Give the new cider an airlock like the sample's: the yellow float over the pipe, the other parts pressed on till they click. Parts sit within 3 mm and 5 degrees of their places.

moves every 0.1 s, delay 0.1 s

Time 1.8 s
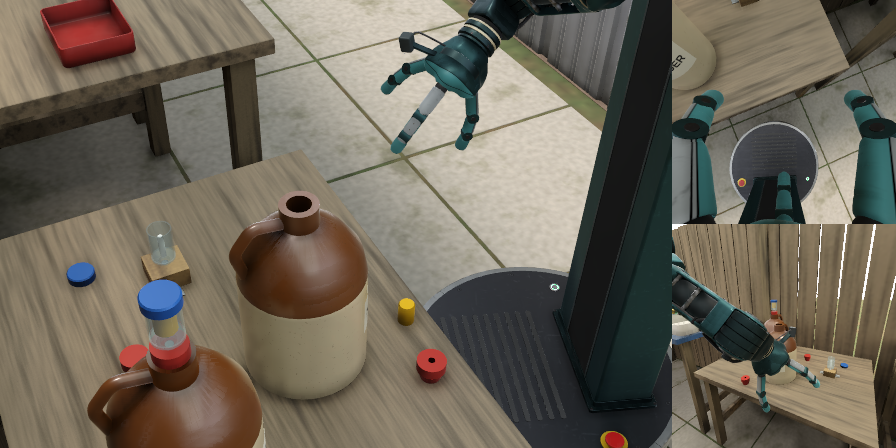C541 R531703534453588501539520590148t500416653i573542653m427542653e593617503

hold
R498501499500499500500t500506500i495497500m505497500
R494502498499498500500t500512500i490494500m510494500
R486503494498495499500t500511500i490494500m510494500
R477505489498492498500t500509500i491495500m509495500
R469503480498489498500t500506500i491495500m509495500
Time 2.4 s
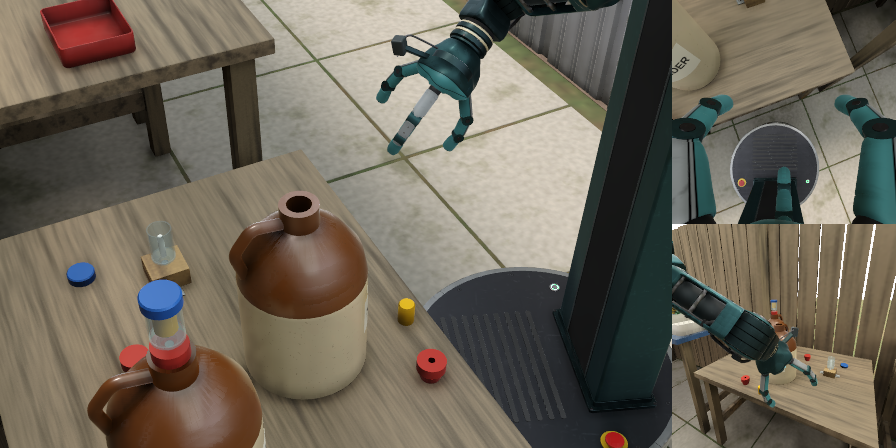C541 R525705530455589495532521592122t500430653i560535653m440535653e594619509

R464498470498486498500t500505500i491495500m509495500
R467491461498485498500t500505500i491495500m509495500
R473485455498485498500t500507500i491495500m509495500
R481478453499486498500t500508500i491495500m509495500
R486474453500486498500t500508500i490494500m510494500
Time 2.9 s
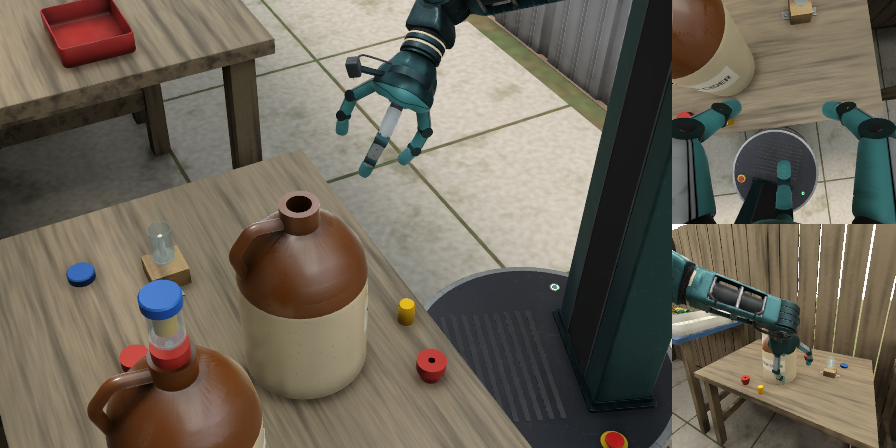C541 R511698509462591483509522597094t500440653i546527653m454527653e593621523

R493471454500487498500t500508500i490494500m510494500
R498469455500487498500t500508500i490494500m510494500
R505468456500488498500t500508500i490494500m510494500
R510467457499488498500t500509500i495497500m505497500
R516466460500489498500t500512500i495497500m505497500
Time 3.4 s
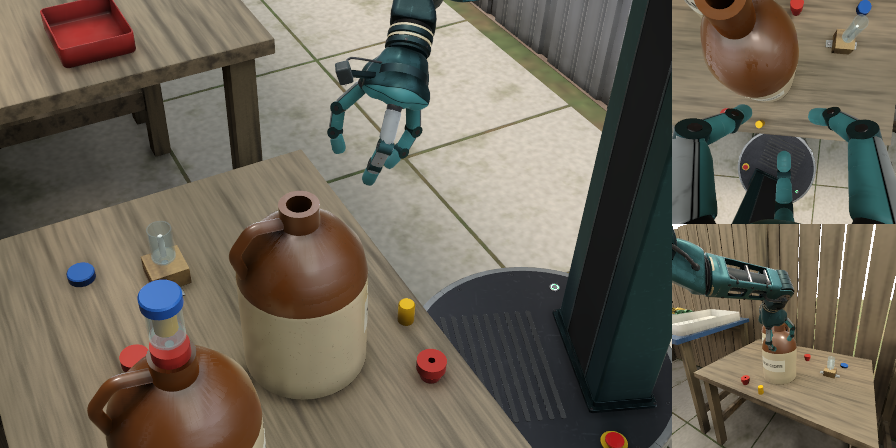C541 R512684488469592477491521597067t500452653i534520653m466520653e592621529

R520465463500490497500t500512500
R526465466501491496500t500510497i485491495m515491495
R529466469502492495500t500502500i499500500m501500500
R532466472504494494500t500501500
R533466474504495493500
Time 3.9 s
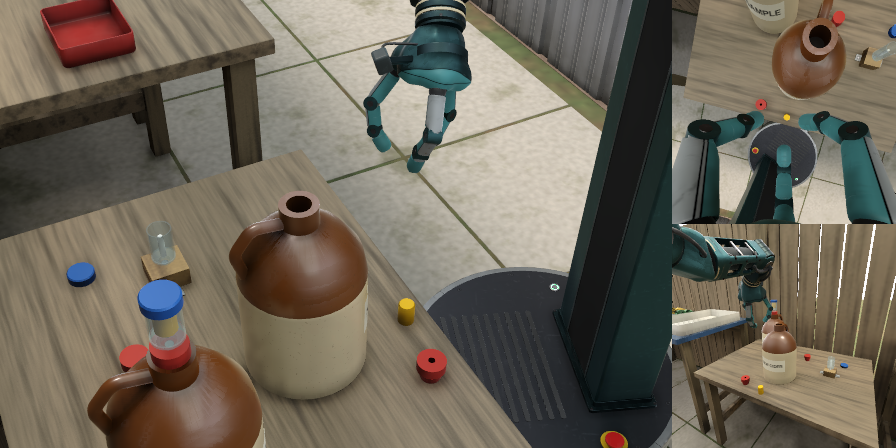C541 R527664470480595478477518596053t500463652i529517653m471517653e591621534

R532469476504495493500i503502500m497502500
R528473480505496493500
R522480485505497494500
R514486490
R507493495501499498500
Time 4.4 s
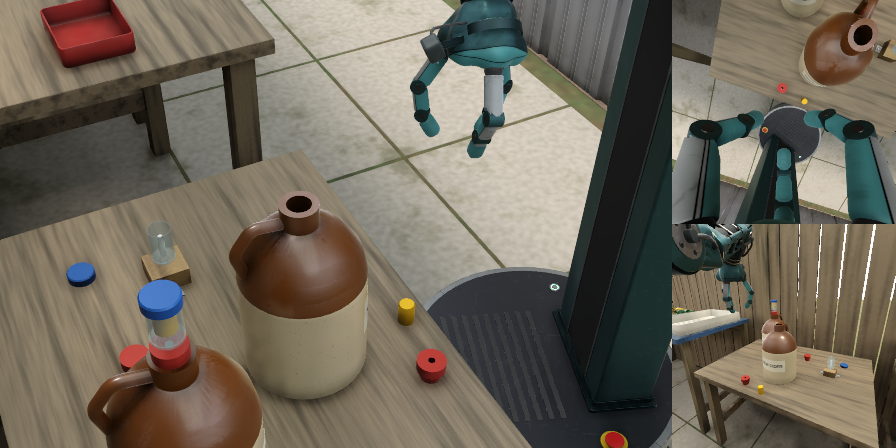C541 R539654462489598484474513596055t500464652i531518652m469518652e584622533

R503497498
R501500500500500499500
hold
hold
R500502500
R500508500e500508500
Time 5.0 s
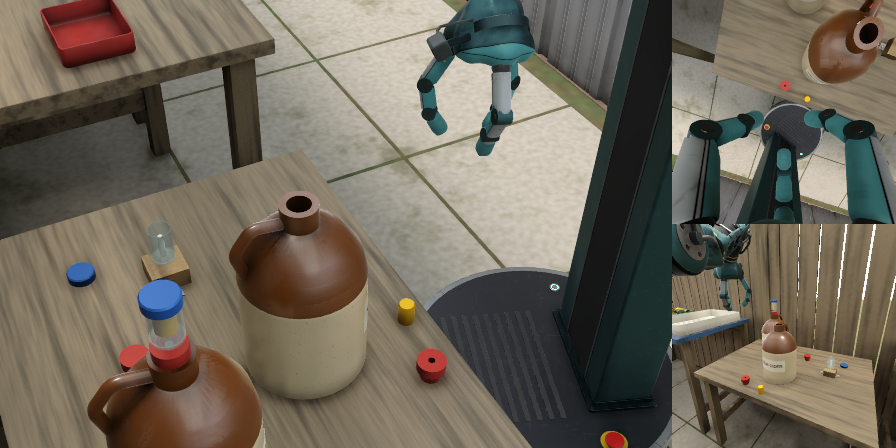C541 R540653462490598484474513596055t500464652i531518652m469518652e584622533

R500515500e499516499
R500522500e500522500
R499526500e501522501
R500527500e501522501
R500524500e500522500
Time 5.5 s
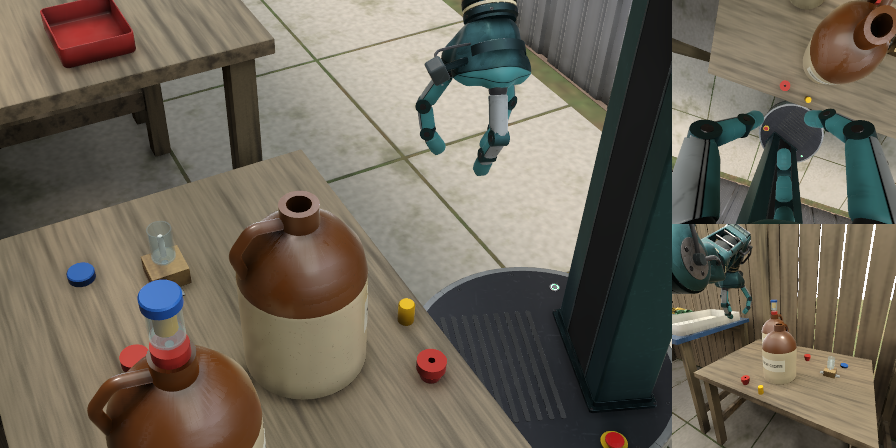C541 R540665462490598484474513596055t500464652i531518652m469518652e584631533

R500521500e500522500
R500522500e500522500
R500522500e500522500
R500522500e500522500
R500521500e499522499
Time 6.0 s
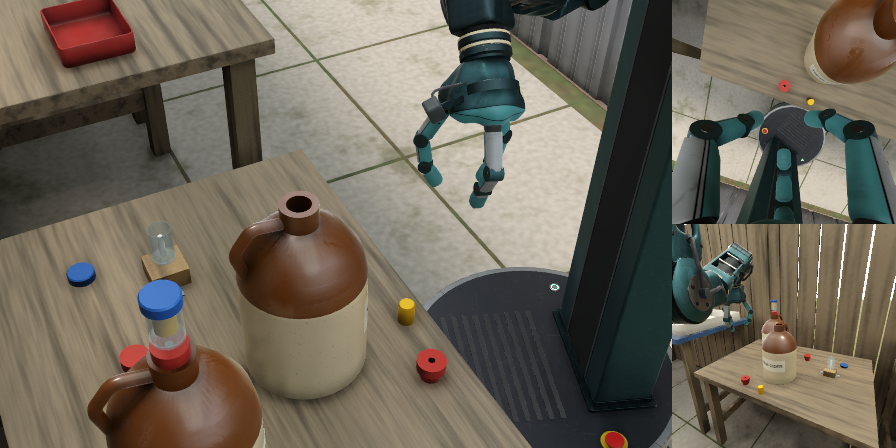C541 R540675462490598484474513596055t500464652i531518652m469518652e584643533

R500520500e499522499
R500516500e498522498
R500510500e498516498
hold
hold
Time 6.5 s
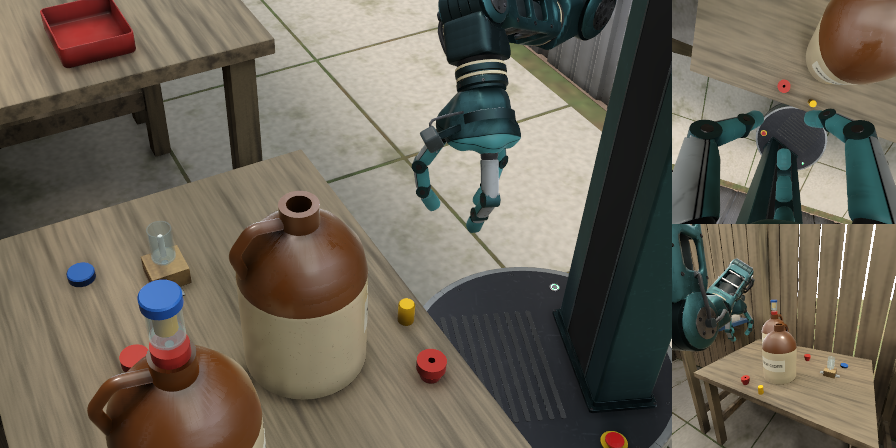C541 R540683462490598484473513595055t500464652i531518652m469518652e584652532

hold
hold
hold
R500505500499500501500
R500511499497501502500
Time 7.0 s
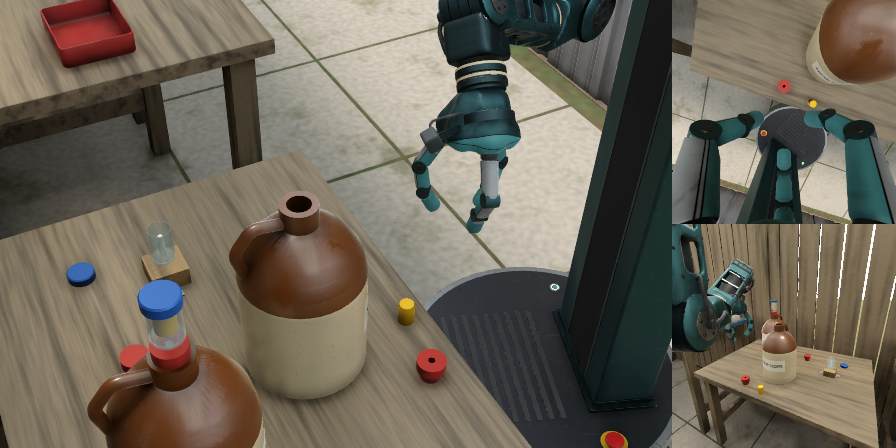C541 R540684462490598483474514595055t500464652i531518652m469518652e584651533

R499522499493502503500
R498531498490504504500
R497543496492507503500
R495550492496509500500
R493554488502509496500
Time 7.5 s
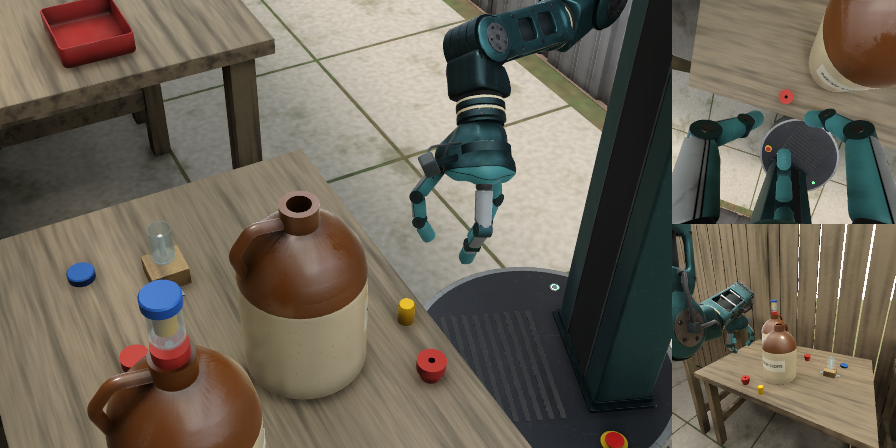C541 R538701459484595474481523595055t500464652i531518652m469518652e590650539

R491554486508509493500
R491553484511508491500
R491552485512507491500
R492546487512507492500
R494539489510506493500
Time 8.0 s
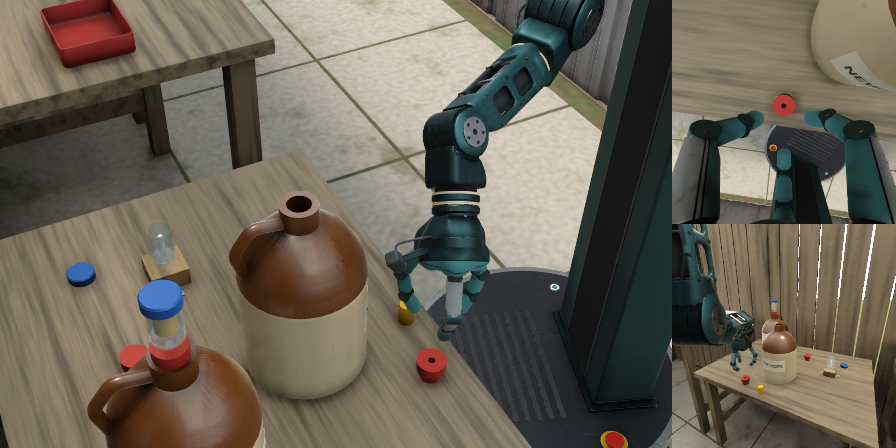C541 R534729452497600495499505600055t500464652i531518652m469518652e576651524

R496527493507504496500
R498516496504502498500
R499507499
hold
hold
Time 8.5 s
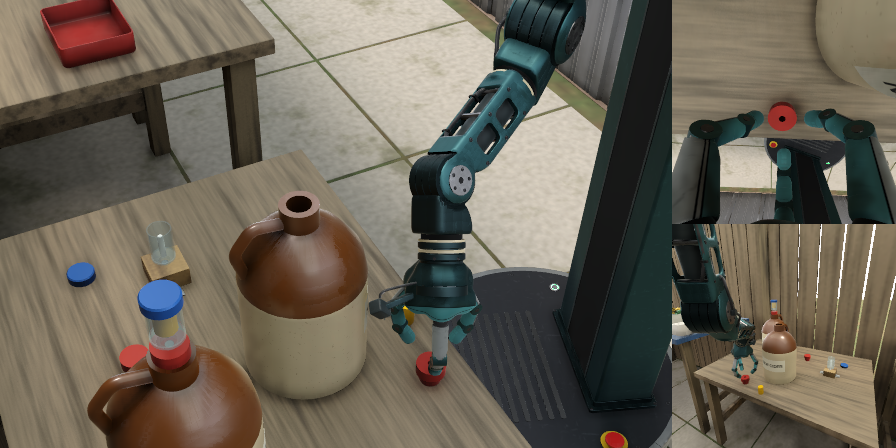C541 R533736451500600500502500600055t500464652i531518652m469518652e570650516

hold
hold
R500499490
R499498480
R495499475
